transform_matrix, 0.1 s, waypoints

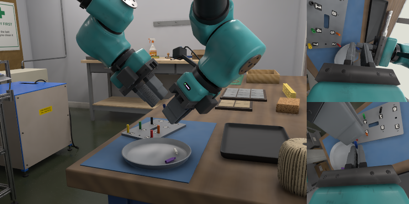R 717 -32 68, -13 67 -73, 98 0 -18, 5. L 722 15 102, 33 -59 -73, 13 -74 66, 19. Camera 249 -349 224, 77 60 -22, 62 -79 -2
right matrix: 0.125 0.983 -0.133 0.717 0.740 -0.003 0.672 -0.032 0.661 -0.183 -0.728 0.068; gripper: 0.005
left matrix: 0.934 0.126 0.335 0.722 0.313 -0.743 -0.592 0.015 0.174 0.658 -0.733 0.102; gripper: 0.019

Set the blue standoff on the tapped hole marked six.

right matrix: 0.121 0.984 -0.133 0.718 0.740 0.000 0.672 -0.031 0.661 -0.180 -0.728 0.068; gripper: 0.000
left matrix: 0.934 0.126 0.336 0.728 0.313 -0.743 -0.592 0.006 0.175 0.658 -0.733 0.092
